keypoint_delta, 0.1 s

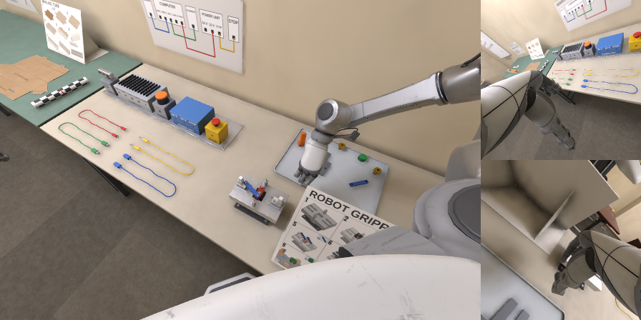R 227 612 368, -4 100 8, -44 6 -90, 13, tips 16 30 122, 18 71 124, 7 47 80, -11 43 71. L -506 357 205, 0 100 0, 30 0 -95, 104, tips 9 10 133, 25 -112 135, 6 -113 135, -11 -113 131. Base. Camera 729, 0 81 59, 100 0 0

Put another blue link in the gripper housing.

R566514515497502500509501486t500500500i500500500m500500499r500500500 L500500500500500500500500500 B500500500
